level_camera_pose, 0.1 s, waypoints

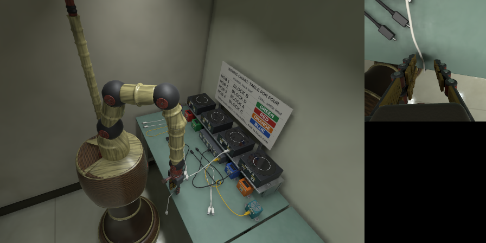R 29 1116 632, 1 100 1, 62 0 -79, 36. Base. Camera 1164, 4 65 76, 100 -7 0
R507779408501600501562500421036 B500500500

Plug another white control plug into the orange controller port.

R507782408501600500563500422030
